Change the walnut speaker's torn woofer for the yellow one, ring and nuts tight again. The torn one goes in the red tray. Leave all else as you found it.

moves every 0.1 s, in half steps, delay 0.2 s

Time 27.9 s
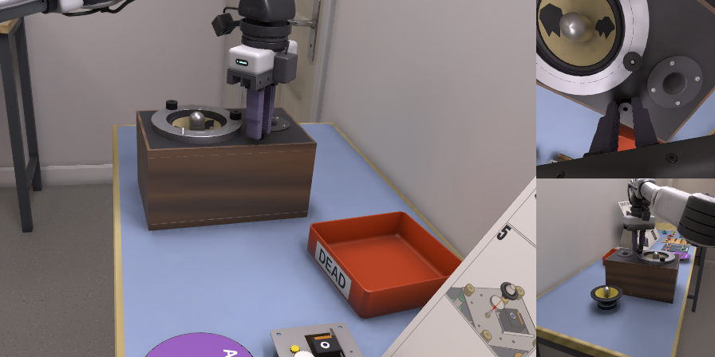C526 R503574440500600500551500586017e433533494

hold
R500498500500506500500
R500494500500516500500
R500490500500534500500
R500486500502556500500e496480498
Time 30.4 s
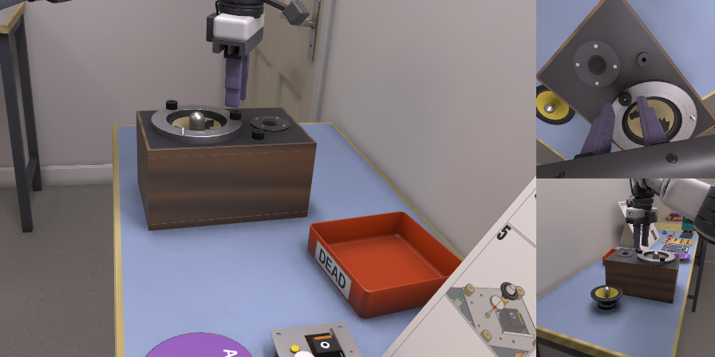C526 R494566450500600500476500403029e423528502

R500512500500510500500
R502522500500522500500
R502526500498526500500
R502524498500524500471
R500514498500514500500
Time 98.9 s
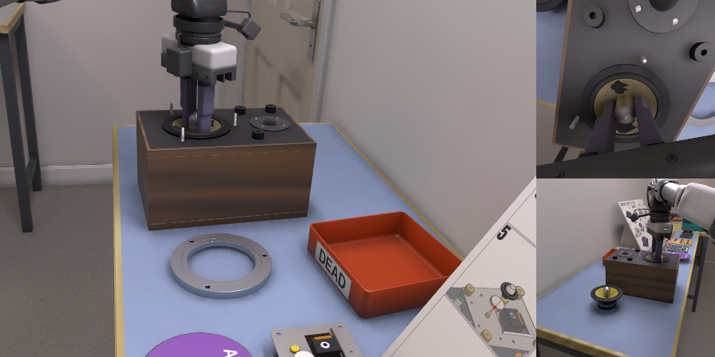C526 R480576446500600500572500431023e415530507

hold
R500484500
R500464500
R500442500
R500428500
R500430500
R500440500
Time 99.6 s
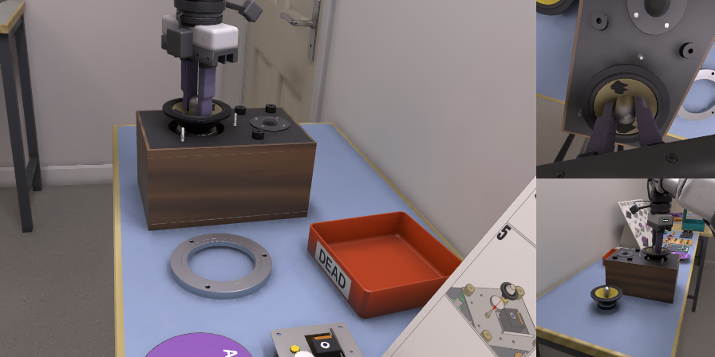C526 R480566446500600500572500431023e415525506

R500458500
R500472500
hold
R500494500
hold
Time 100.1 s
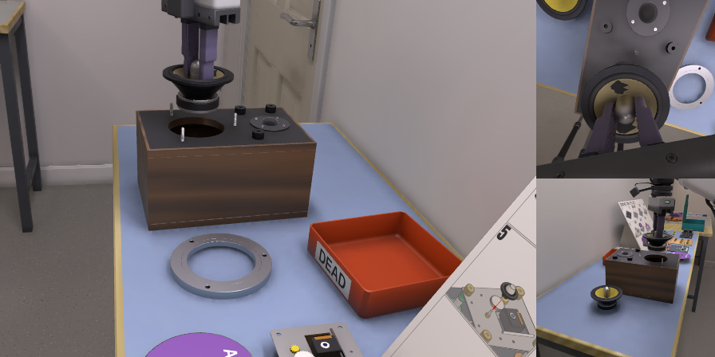C526 R480556446500600500572500431023e415521504

hold
B500498500
B502491500
B503482500
B505474500
B506468500
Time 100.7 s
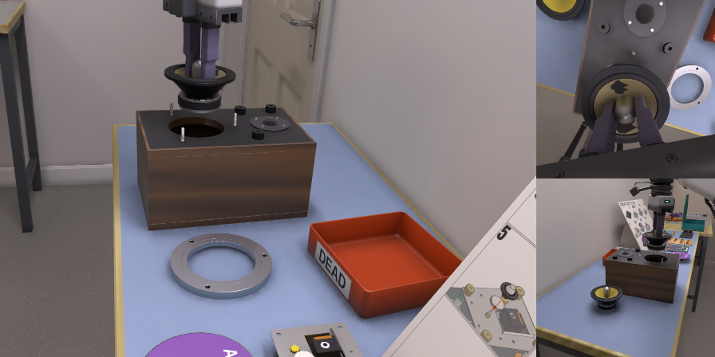C526 R482556444500600500572500431023e417521501

B506465500
B506465500
B506468500
B505473500
B504480500
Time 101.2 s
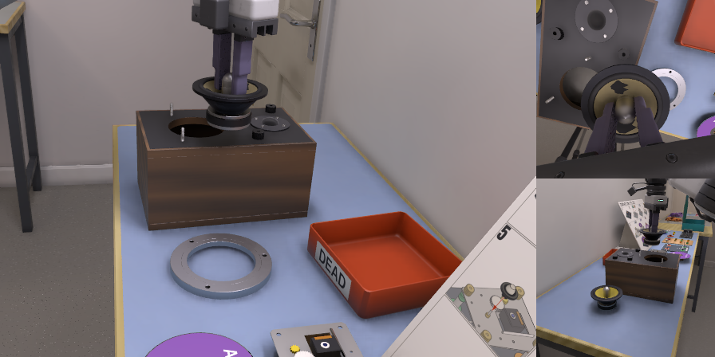C526 R495556429500600500572500431023e429521487

B502489500
hold
hold
hold
hold
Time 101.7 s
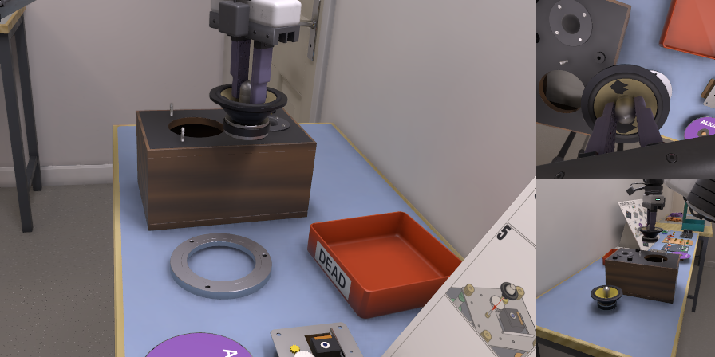C526 R498556425500600500572500431023e433521483

hold
R510496497
R523496492
R546496481
R564496475
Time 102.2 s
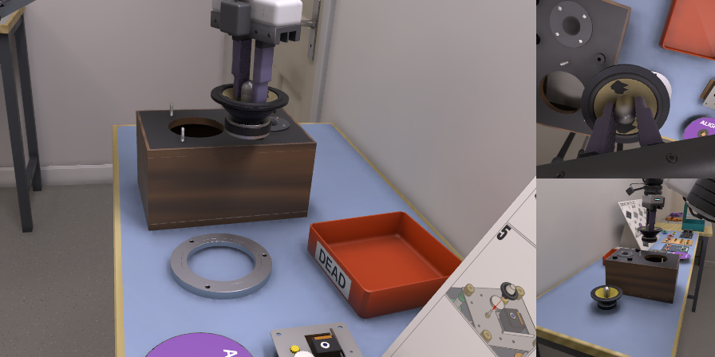C526 R500556424500600500572500431023e435521482

R579496470
R589496467
R593500465
R593504465
R591514465502500498500
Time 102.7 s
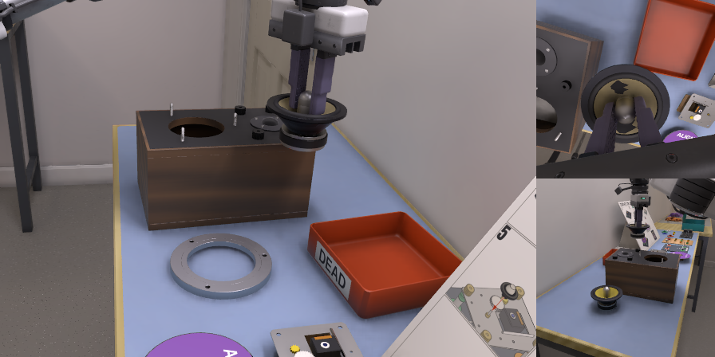C526 R522556416499600500572500431023e452520468

R587526467
R577544470
R564560475
R543578483
R525588490
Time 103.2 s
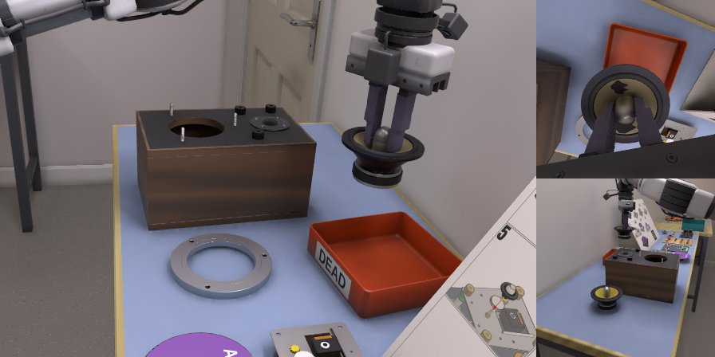C526 R544567407500600500572500431023e467526450

R510590497
R502586498
R498568500
R498548500
R500528500
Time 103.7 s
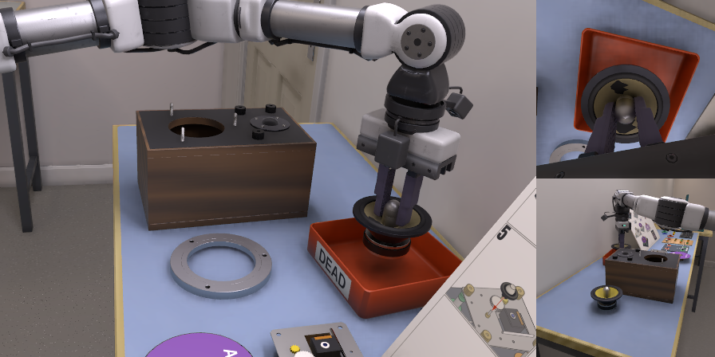C526 R548590406500600500572500431023e469537450

R500518500
R500506500
R498502500
hold
hold
hold
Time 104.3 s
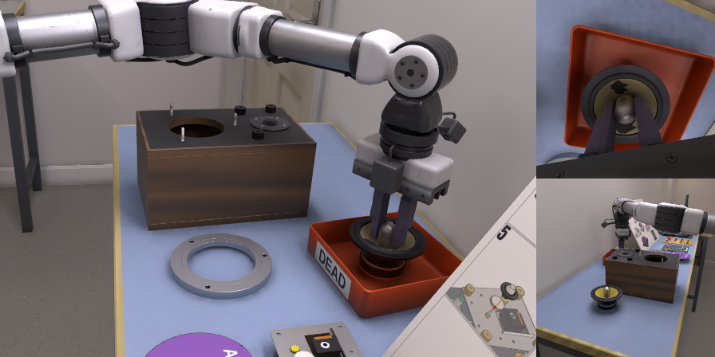C526 R548595406500600500572500431023e469540451

R500496500
hold
hold
hold
R500500500500500500512
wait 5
R500496500
R500486500
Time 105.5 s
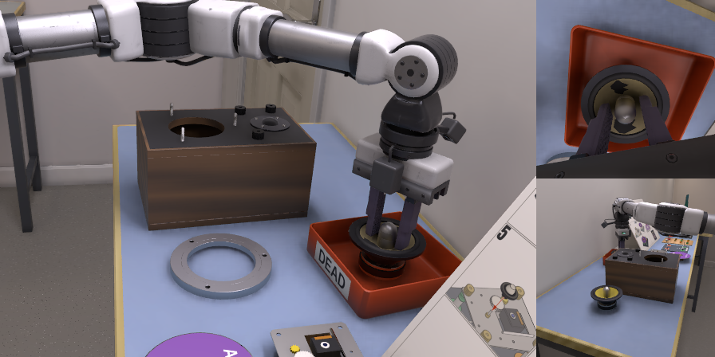C526 R548595406500600500572500431035e469540451

R498466502
R498438504
R493418512
R484410527
R474416548500498500500
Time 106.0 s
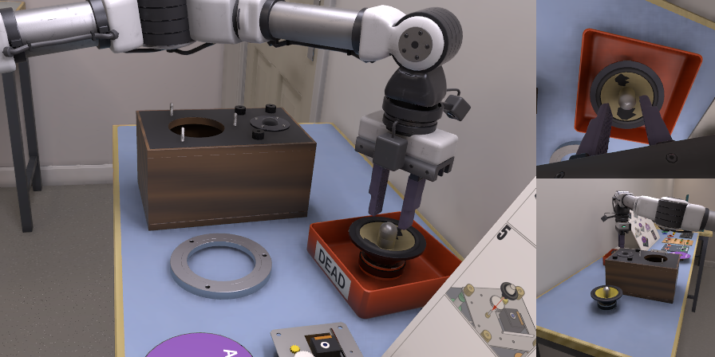C526 R547583407500600500572500431035e468534451

R463432567500496500500
R454454581500492502500
R449474588500490502500
R447488590500490500500
R447496592500490500500
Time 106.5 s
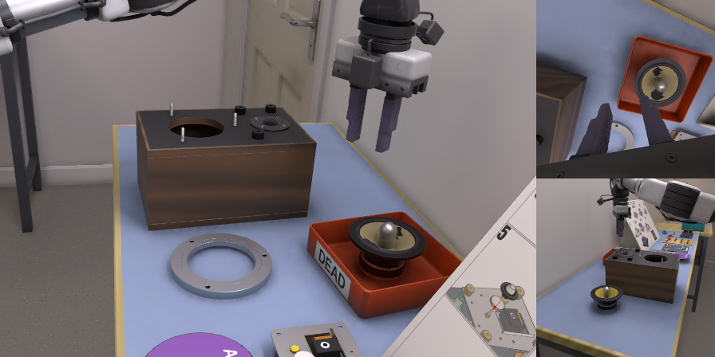C526 R536567426500600500576500434035e457525465

R447498594500490502500
R447500594500490502500
R447500592500490500500
R447500592500490500500
R447500594500490502500
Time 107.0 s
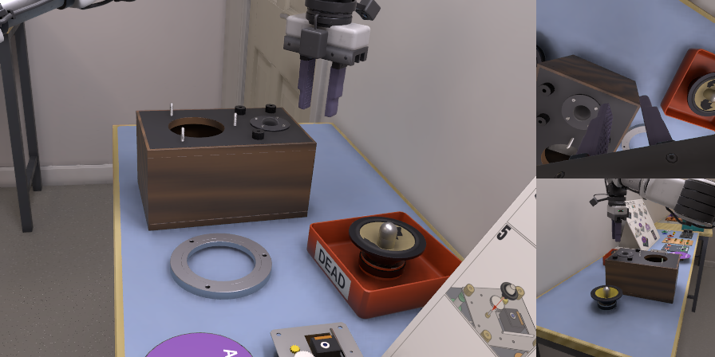C526 R522566451500600500581500442035e438525481

R447502594500490502500
R447504592500490500500
R447508592500490500500
R449520590500490500500
R451538585500488500500
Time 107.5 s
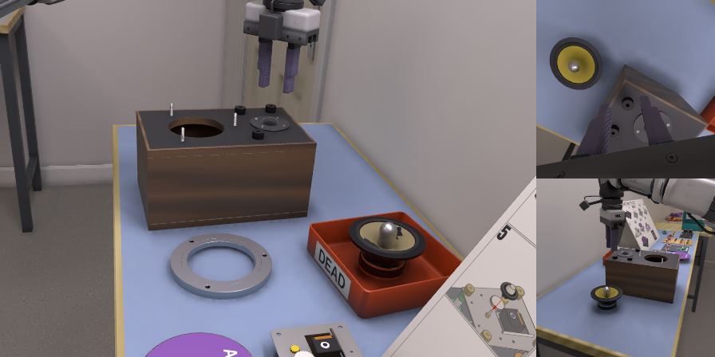C526 R507567477500600500587500450035e420527491

R458556571500490502500
R472572548500492502500
R484572527502492500500
R493554512502494500500
R498532504
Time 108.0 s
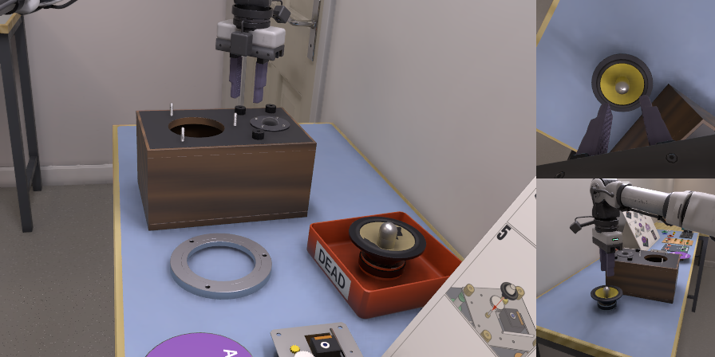C526 R498582493500600500591500458035e408535496

hold
R500504498
hold
R500500500
R502502500
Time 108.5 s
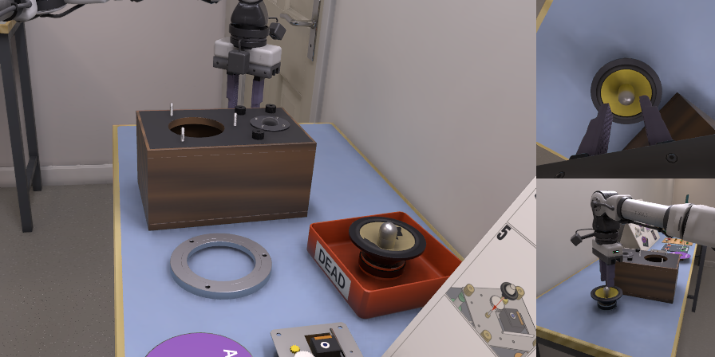C526 R497587493500600500591500459035e408537497

R502512500
R500524500
R500534500
R502536500
R502530500
R502522500
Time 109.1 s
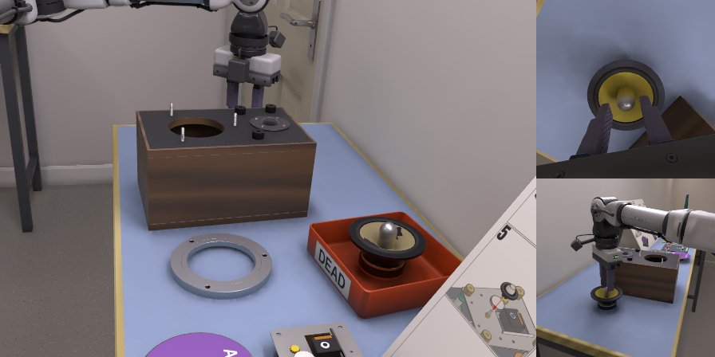C526 R498592493500600500591500459035e408540497

R500510500
hold
hold
R500500500500500500479
hold
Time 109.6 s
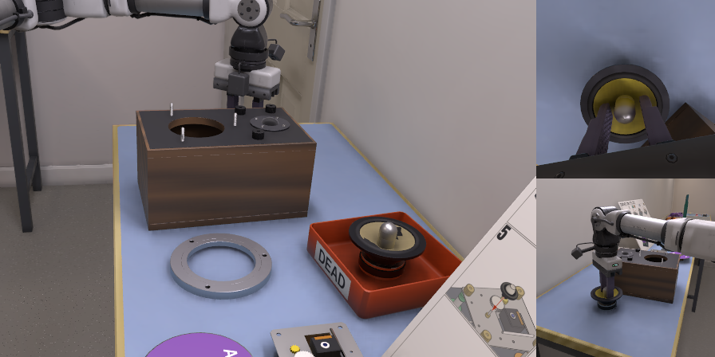C526 R498596493500600500591500459035e408542497

hold
hold
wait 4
R500488500
R500472500
R500442500
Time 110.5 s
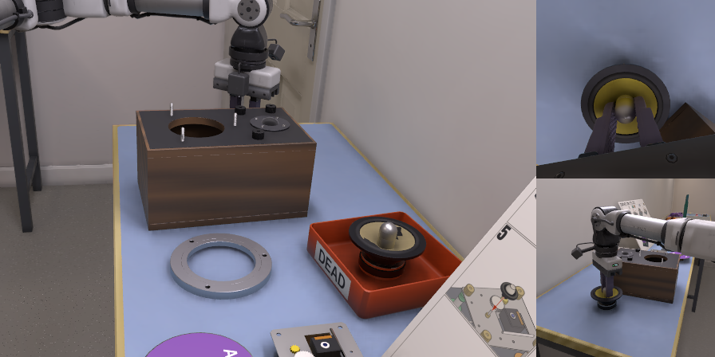C526 R498596493500600500591500459023e408541497

R500414500
R500400498
R498396494
R492400477
R485408459
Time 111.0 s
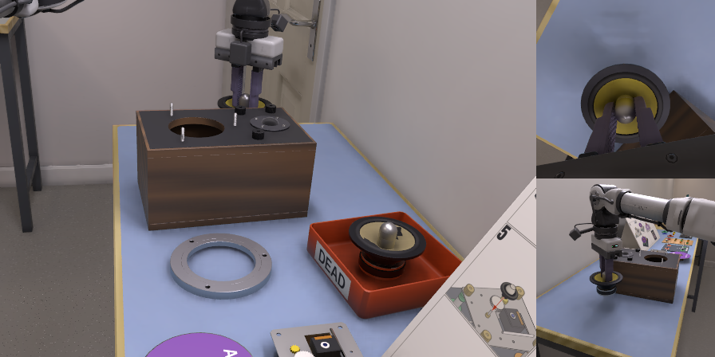C526 R498577493500600500591500459023e409531495

R477424438500504498500
R472442424500508500500
R467464411500512500500e488488499
R465478405498514500500e490496501
R463490403498514500500e492494499
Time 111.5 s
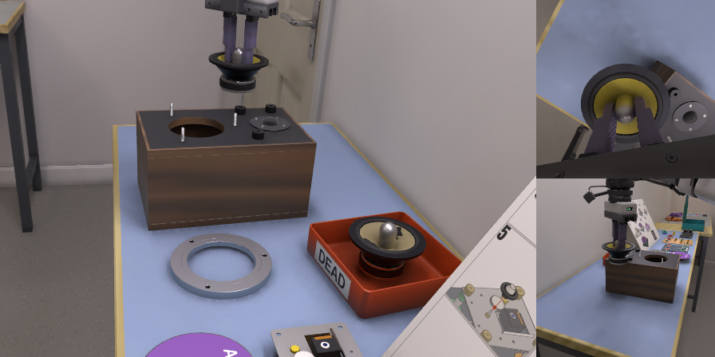C526 R492557478500600501589500455023e406522494

R465496405500512500500e496490498
R467498409500512500500e500490496
R470498419498512500500e504492496
R478496442498508500500
R487496465500504500500
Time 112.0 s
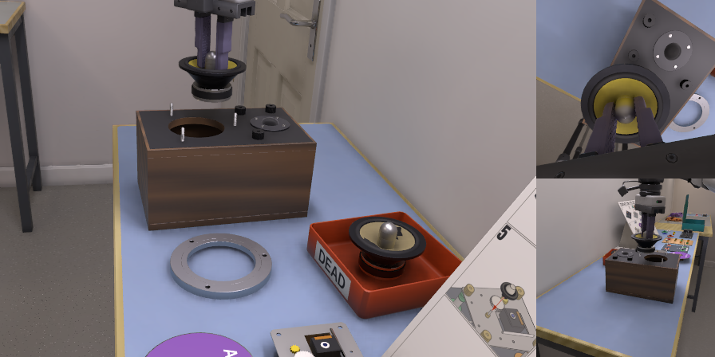C526 R483556453500600501583500445023e405520493

R495498484
hold
hold
hold
R498508498
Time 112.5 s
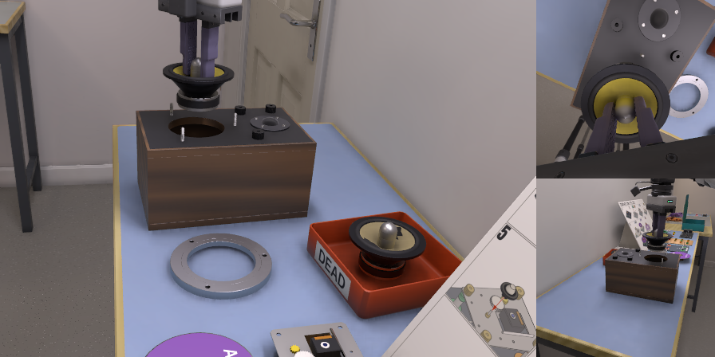C526 R480556446500600500582500442023e406519493

R498524498
R498542498
R498554498
R498556498498502500500
R498552500
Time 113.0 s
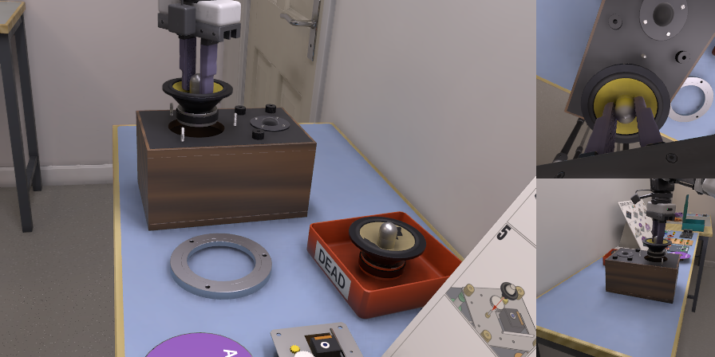C526 R480565446500600501582500442023e405523494

R500538500
R500522500
R500512500
R498508500
hold
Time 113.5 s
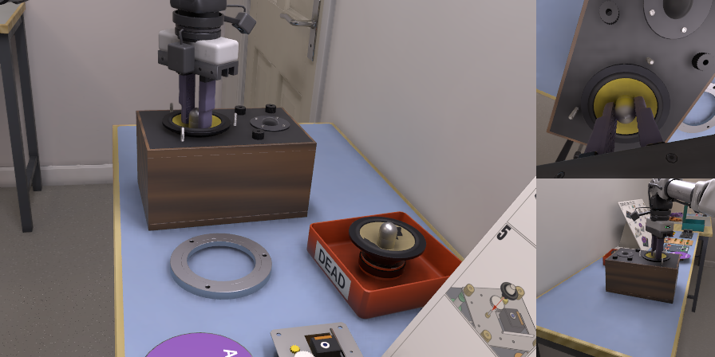C526 R480575446500600500581500442023e405529496

hold
R500498500
hold
R500500500500500500511
hold
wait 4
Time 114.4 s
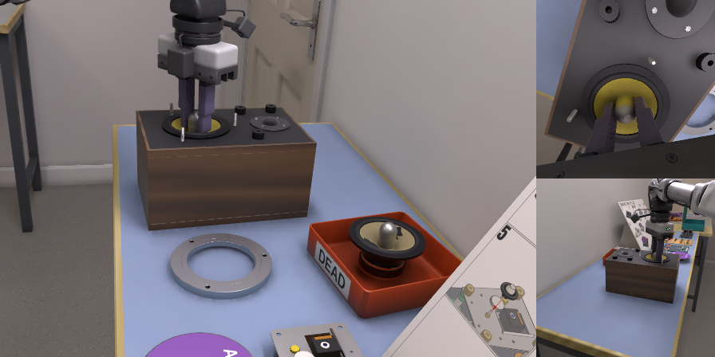C526 R480576446500600500581500442033e405529496

hold
R500488500
R500472498
R505450488
R514436473500500500497
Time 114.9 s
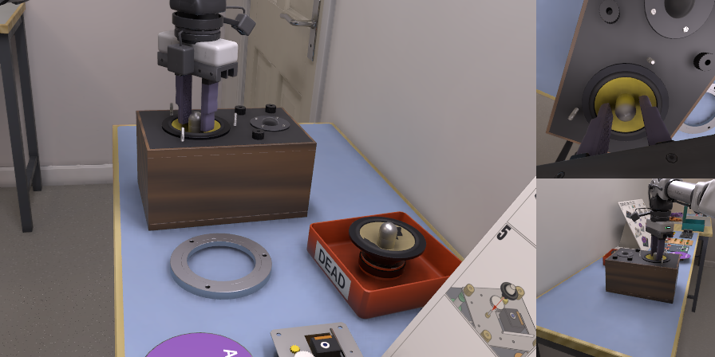C526 R480573446500600500581500442034e405528495

R527452442500504500500
R539478415500508500500
R544494403500508500500
R544498401500508500500
R544500401500508500500
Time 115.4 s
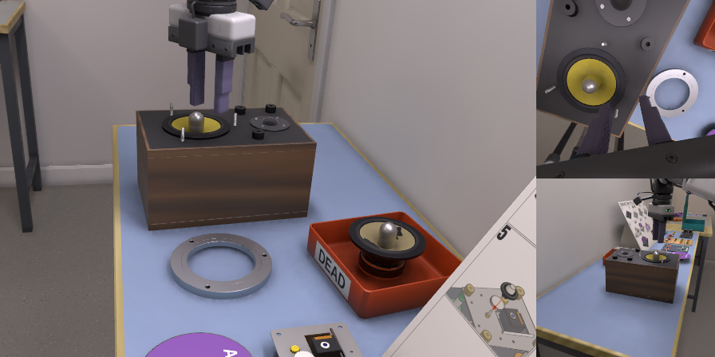C526 R488563429500600500579500438031e421520488

R544502401498508500500e583482444
R544510403498510500500
R541522407500510498500
R536546419500506498500
R527570436
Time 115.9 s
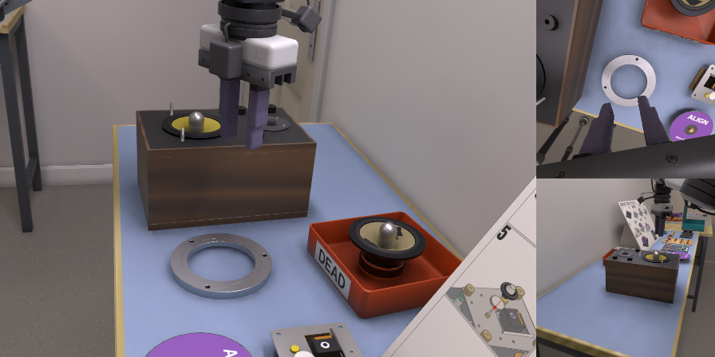C526 R499566402500600500573500432031e444516473

R517590463498502500500
R507600485
R500600496
R498588500
R498564500
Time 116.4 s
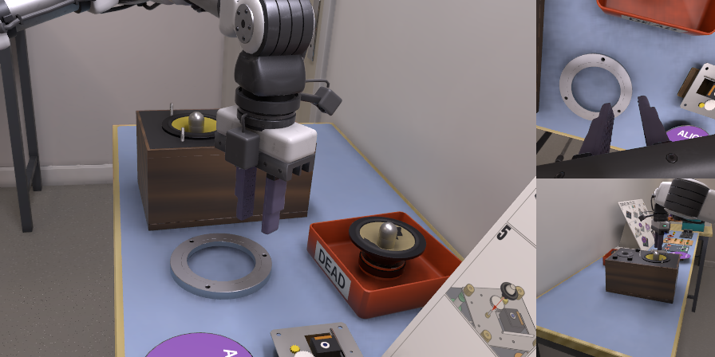C526 R504589393499600500572500431031e454527468

R500540500
R500518500
hold
hold
hold
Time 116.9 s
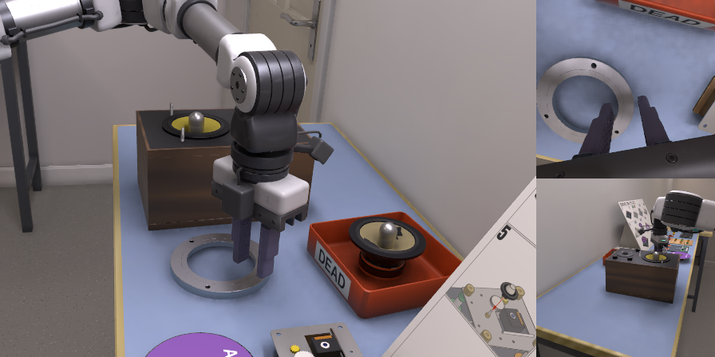C526 R504599393500600500572500431031e455532469

hold
R500512502
R500526502500498500500
R500530502
R500528500500498500500
R500518500
hold
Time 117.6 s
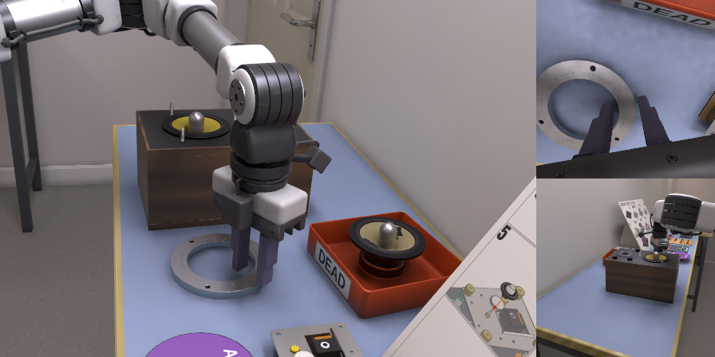C526 R504604393500600500573500432031e456534469

hold
R500498500500500500482
hold
R500500500
hold
hold
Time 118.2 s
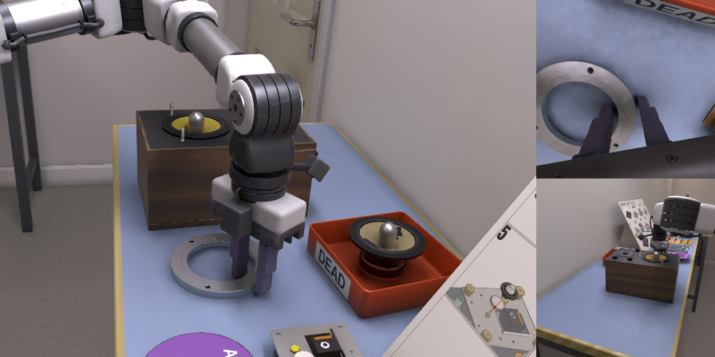C526 R504606393500600500573500432031e456535469

hold
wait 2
R500490500
R500476500
R500454500
R500432500
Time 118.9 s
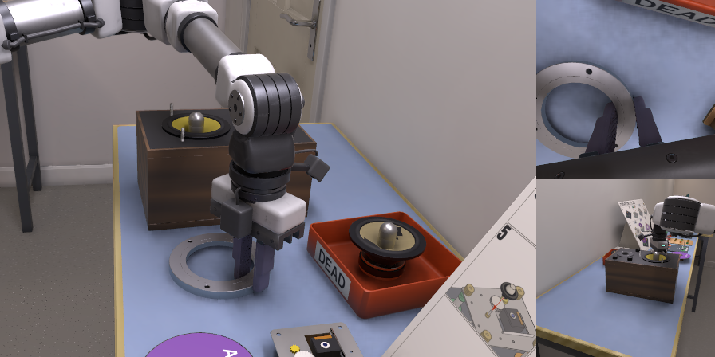C526 R504605393500600499573500432022e455534469

R500412500
R500398502
R499394510502498500500
R494398522
R484416549
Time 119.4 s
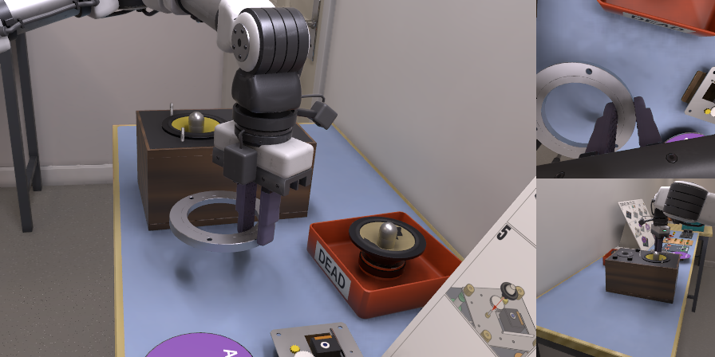C526 R503583393500600500573500432022e452522468

R478438575
R473464592500502502500
R470484598
R468494602
R468498600
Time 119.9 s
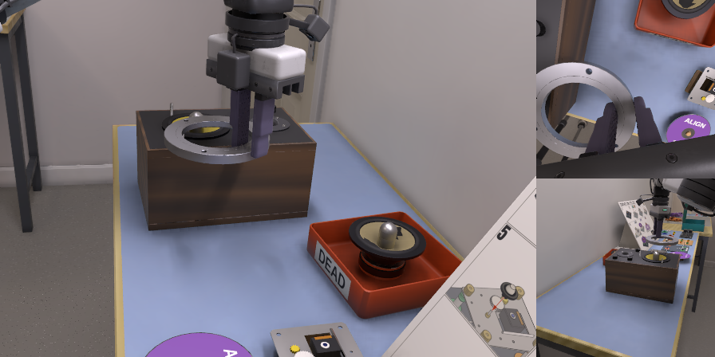C526 R498566411500600499573499432022e436518480

R473500588502500500500
R479498571
R484498549
R490500529
R495500514
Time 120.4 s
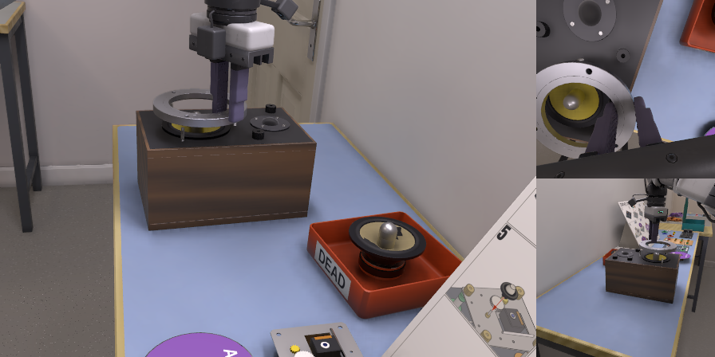C526 R491565434501600500573499431022e420522490

hold
hold
hold
R500500498502502502500
R500504498502504502500
R500508498
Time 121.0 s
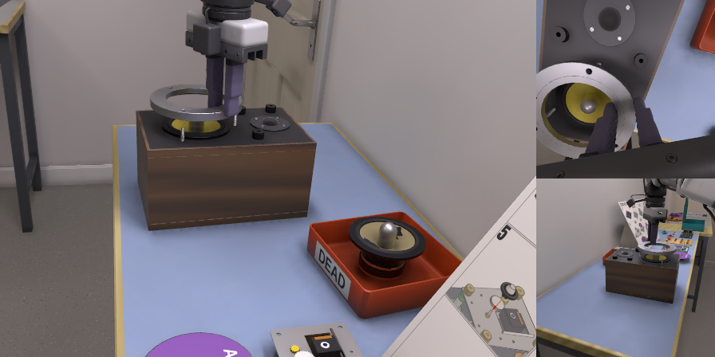C526 R490566437500600500572500431022e419522490

R500510500500502500500
R500510500
R500508500
R500508500
R500508500
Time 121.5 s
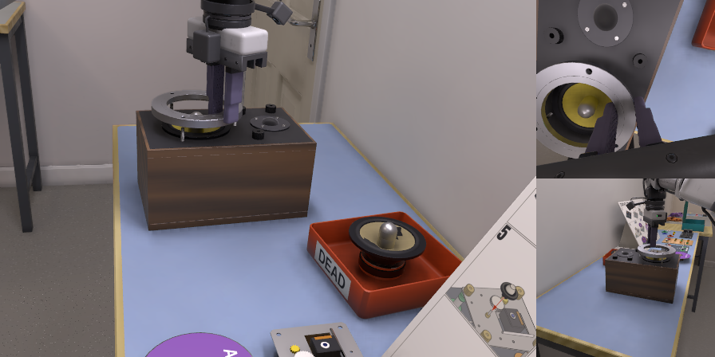C526 R490568437500600500571500430022e419524491

R500508500
R500508500
R498508500
R498510500
R500510500
